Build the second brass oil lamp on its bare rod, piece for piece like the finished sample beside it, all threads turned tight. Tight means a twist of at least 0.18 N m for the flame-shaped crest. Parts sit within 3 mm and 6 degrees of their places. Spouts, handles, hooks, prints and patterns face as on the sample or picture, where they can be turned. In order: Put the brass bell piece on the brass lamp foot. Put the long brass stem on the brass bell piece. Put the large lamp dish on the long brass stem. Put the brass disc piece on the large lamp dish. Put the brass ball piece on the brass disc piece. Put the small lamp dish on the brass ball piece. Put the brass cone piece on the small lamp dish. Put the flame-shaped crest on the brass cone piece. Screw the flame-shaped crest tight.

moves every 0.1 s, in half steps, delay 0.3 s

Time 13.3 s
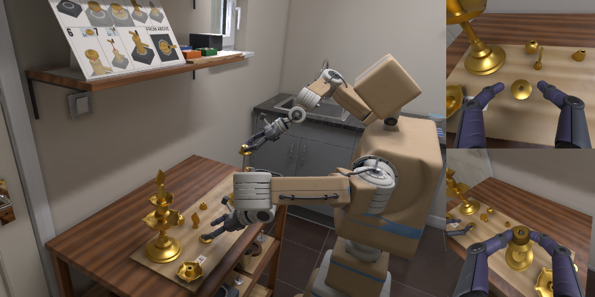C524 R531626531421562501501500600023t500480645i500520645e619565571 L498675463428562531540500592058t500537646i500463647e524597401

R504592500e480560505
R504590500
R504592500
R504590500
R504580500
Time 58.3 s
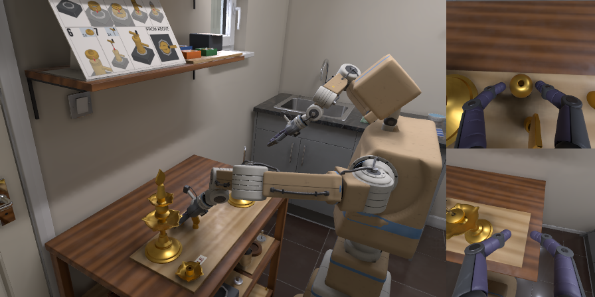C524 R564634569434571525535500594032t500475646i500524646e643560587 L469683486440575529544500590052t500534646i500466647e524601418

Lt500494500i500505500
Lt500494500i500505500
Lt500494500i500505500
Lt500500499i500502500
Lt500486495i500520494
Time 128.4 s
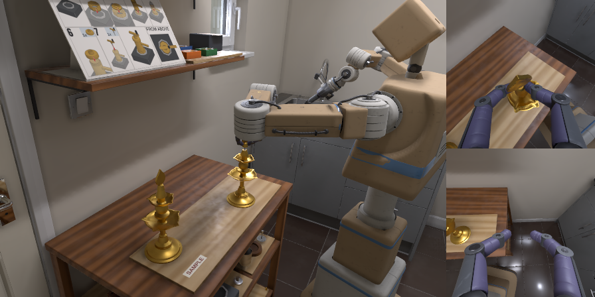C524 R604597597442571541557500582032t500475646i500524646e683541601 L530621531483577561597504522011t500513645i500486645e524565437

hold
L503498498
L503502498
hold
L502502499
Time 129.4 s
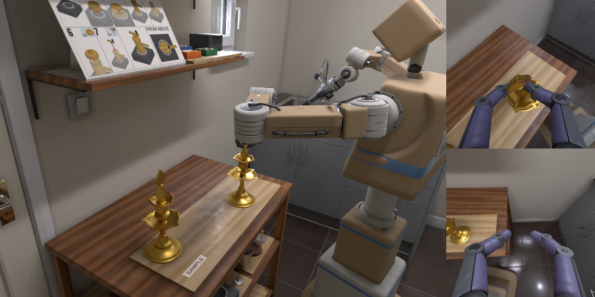C524 R604597597442571541557500582032t500475646i500524646e683541601 L530623531483577561597504522011t500513645i500486645e524567437

L503500500490500497500t500499500i500501500
L501498502481500495500t500502500i500498500
L501498504471500492500t500504500i500496500
L501498504464500490500t500506500i500495500e511454578
L502494503461500490500t500507500i500494500e518442580
L501492502463500491500t500505501e525440580
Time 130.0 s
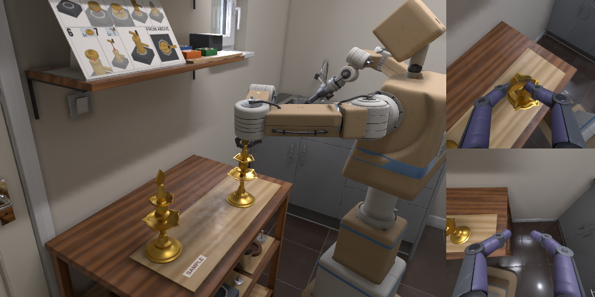C524 R604597597442571541557500582032t500475646i500524646e683541601 L530623531485581557598503522015t500515645i500484646e524565440

L501492502463500491500i500498500e533446583
L501492502464500490500e543452589
L501494502464500490500e552456591
L500498500463500491500
L500496503467492493500e576476598
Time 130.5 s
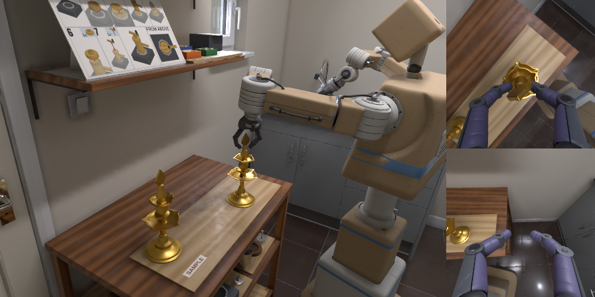C524 R604597597442571541558500582032t500475646i500524646e683541601 L530623531493596528598501521029t500523646i500478646e529552459

L501494502479456493500e559478568
L500492500493416498500e531482529
L501496494500390500500e512480506
L502500493501388502500e508480501
L501498494500388500500e507488502
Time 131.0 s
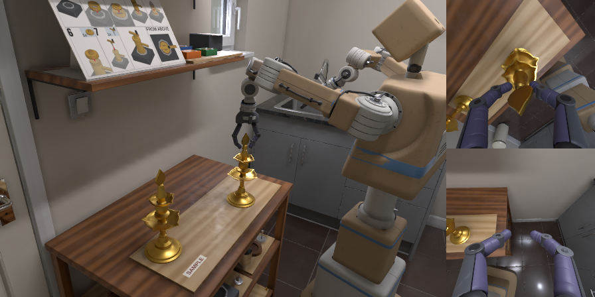C524 R604597598442571541558500582032t500475646i500524646e683541601 L530623532500600500595500531029t500523646i500478646e543543480

L502498496500386500500e506500508
L502498496500386500500e504504505
L502498496500386500500e504504505
L502498496500386500500
L502498496500388500500e504502505
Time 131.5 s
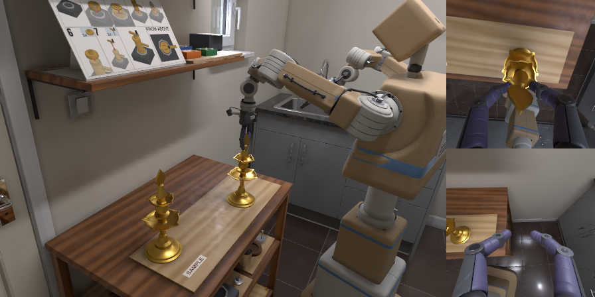C524 R604597597442571541557500582032t500475646i500524646e683541601 L530622532500600500528500596029t500523646i500478646e545539480

L502500496500386500500
L502496496500388500500e505500506
L503498495500388500500
L502496496500388500500e505500506
L502500496500386500500e505502506
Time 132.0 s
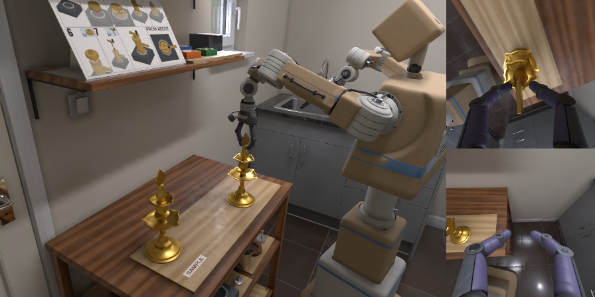C524 R604597597442571541557500582032t500475646i500524646e683541601 L530622532500600500434500575029t500523646i500478646e545539480

L502498496500386500500e506500508
L503498495500384500500e503506508
L502498496500384500500e505502506
L502498496500388500500
L502498496500388500500e505502506
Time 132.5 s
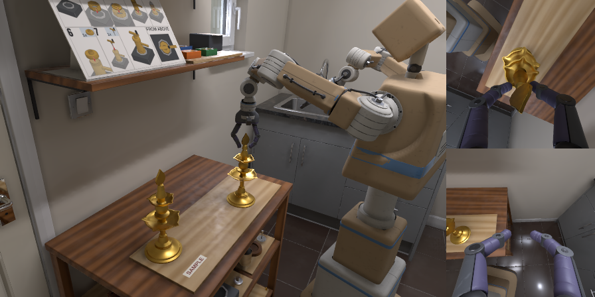C524 R604597597442571541557500582032t500475646i500524646e683541601 L530623532500600500401500488029t500523646i500478646e545539480

L502498496500386500500
L502496496500394500500e506500508
L502498496500430500500
L501496494500470500500
hold
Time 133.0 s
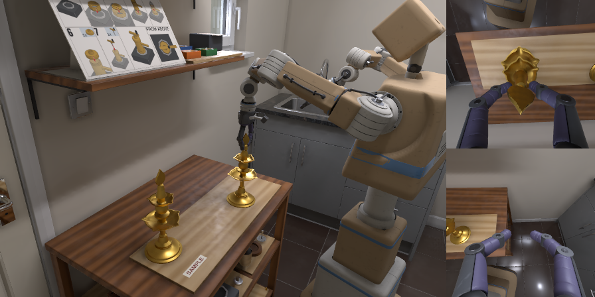C524 R604597597442571541557500582032t500475646i500524646e683541601 L530623532500600500457500410029t500523646i500478646e545539480

L502498496
Lt500495500i500504500
L502498496500502500500
hold
L502498496500502500500t500495500i500504500
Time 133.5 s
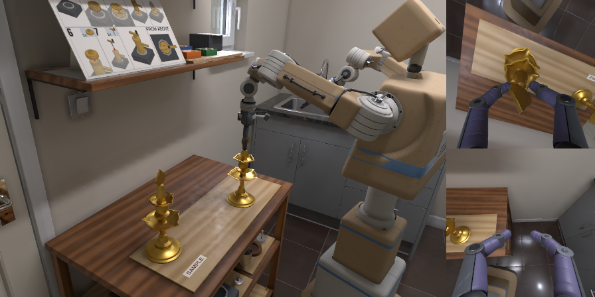C524 R604597597442571541557500582032t500475646i500524646e683541601 L530622532500600500487500401029t500523646i500478646e545539480

hold
L502498496501502502500t500501500i500504500
L502498496501504502500t500501500i500504501
Lt500496499i500504499
L502498496500508500500t500490497i500510496
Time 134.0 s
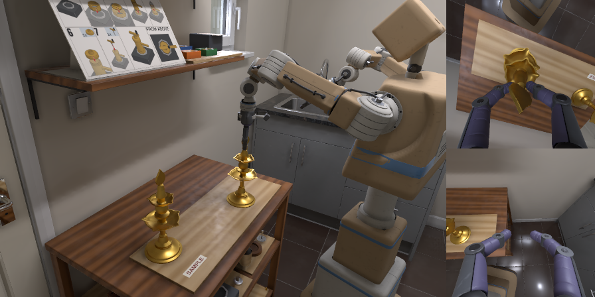C524 R604597597442571541557500582032t500475646i500524646e683541601 L530623532500600500486500401018t500517646i500483646e545539480

L503498495500544500500t500485495i500517492
L503498495500584500500t500486494i500518492
L502498496500606500500t500486494
L502498496500610500500i500518493
L503498498500610500500t500487495e508496507
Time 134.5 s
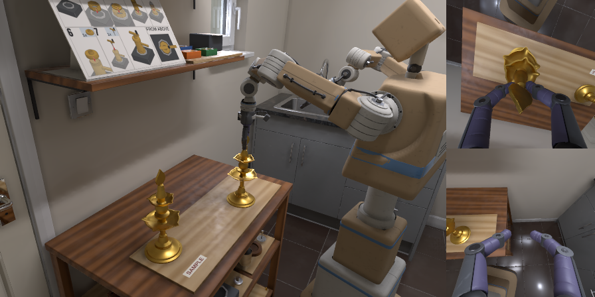C524 R604597597442571541557500582032t500475646i500524646e683541601 L530623532500600500473500404014t500516646i500485646e545539480

L503498498500610500500e505506509
L503498498500612500500
L502498496500614500500e503506508
L502498496500612500500
L502498496500610500500e502508506
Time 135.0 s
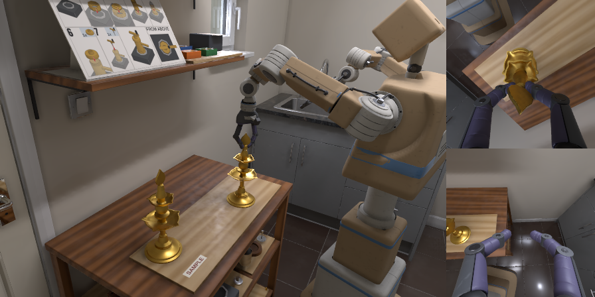C524 R604597597442571541557500582032t500475646i500524646e683541601 L530623531500600500406500465013t500515646i500486646e546536480

L502498496500612500500
L502498496500612500500e502506506
L503498498500610500500
L502498496500612500500e502506506
L502498496500614500500e500510503
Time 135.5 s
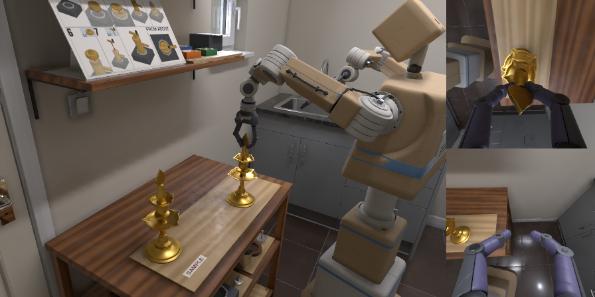C524 R604597597442571541557500582032t500475646i500524646e683541601 L530623531500600500419500559013t500515646i500486646e546536480

L502498496502612499500e499510506
L502498496500610500500e502506506
L502498496500610500500
L502498496500612500500e503506508
L502498496500610500500
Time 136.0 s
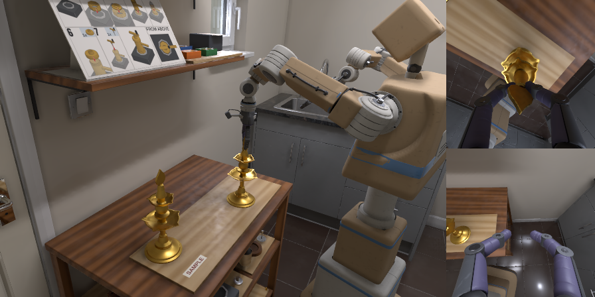C524 R604597597442571541557500582032t500475646i500524646e683541601 L530623532500600500504500600013t500515646i500486646e546536480

L502500496502612499500e502502503
L502498496500612500500
L502498496500612500500t500488495i500515494
L502498496500602500500t500487494i500517492
L502498496502568499500i500517493
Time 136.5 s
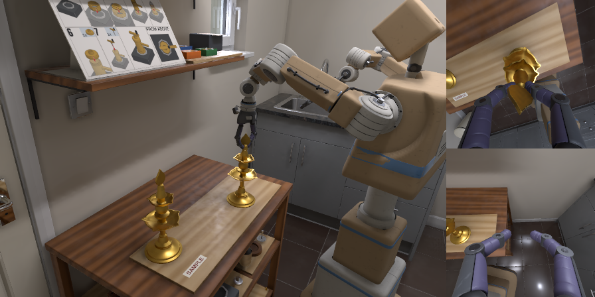C524 R604597597442571541557500582032t500475646i500524646e683541601 L530623532500600500585500553013t500515646i500485646e547535480

L502498496502528499500t500489495i500515494
Lt500493497i500509497
L502498496500500500500t500494498i500507498
Lt500495498i500505498
Lt500498499i500502499
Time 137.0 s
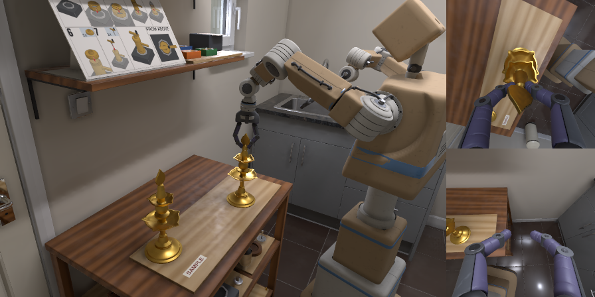C524 R604597597442571541557500582032t500475646i500524646e683541601 L530623532500600500599500487013t500514646i500485646e548532480

L502498496500492500500t500501500i500499500
L500498497500452500500t500503500i500498500
L500498497500410500500t500505500i500496500
L502498496500386500500t500506500i500495500
L502498496500382500500
L501498494500380500500t500502500i500498500
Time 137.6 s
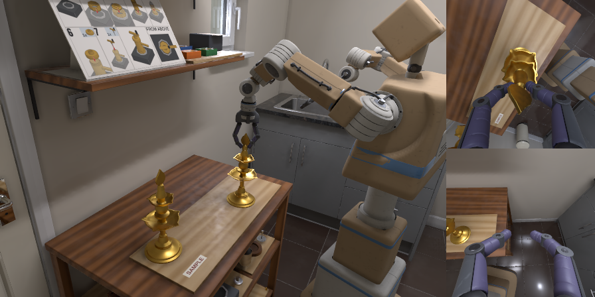C524 R604597597442571541557500582032t500475646i500524646e683541601 L530623532500600500600500507018t500517646i500482646e548532480

L502498496500382500500
L502498496500380500500
L502498496498382501500e503516510
L502498496498380501500e505510509
L502498496500382500500e505506509
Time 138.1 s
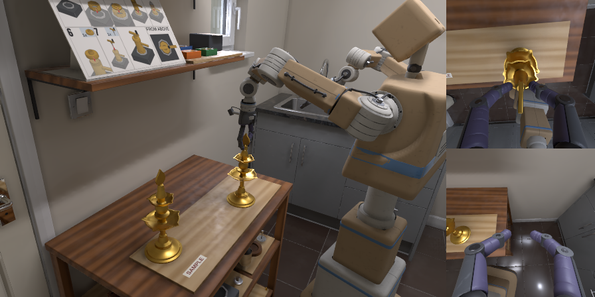C524 R604597597442571541557500582032t500475646i500524646e683541601 L530623532500600500545500589027t500522646i500478646e545538480

L502498496500380500500e504502505
L502498496500382500500e505502506
L502498496500382500500e505502506
L502498496500382500500
L502496496500382500500e503506508
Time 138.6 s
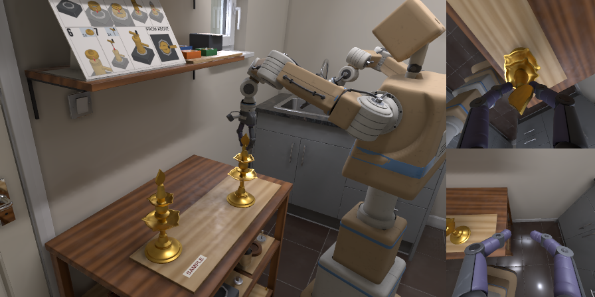C524 R604597597442571541557500582032t500475646i500524646e683541601 L530623531500600500445500584027t500522646i500478646e545540480

L502498496500380500500e505500506
L502498496500380500500e507494505
L502498496500380500500
L502498496500382500500e503506508
L502500496500382500500e505502506
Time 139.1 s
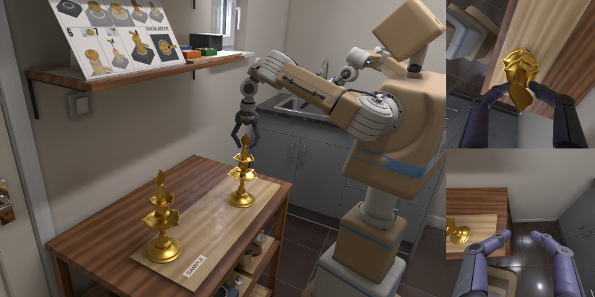C524 R604597597442571541557500582032t500475646i500524646e683541601 L530623532500600500400500496027t500522646i500478646e545540480

L502496496500380500500
L503498495500380500500e505506509
L502498496500380500500e505502506
L502498496500382500500e505500506
L502498496500380500500e504504505
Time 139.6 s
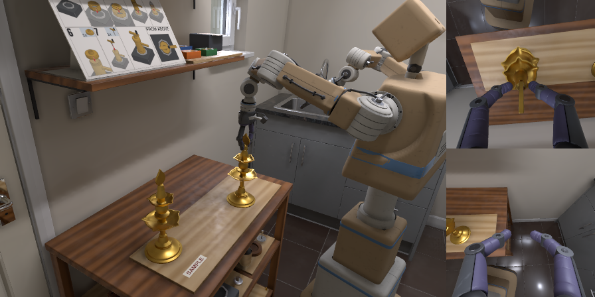C524 R604597597442571541557500582032t500475646i500524646e683541601 L530623532500600500453500412027t500522646i500478646e545540480

L502498496500390500500e504504505
L502498496500428500500
L502496496
L502498496500494500500
hold
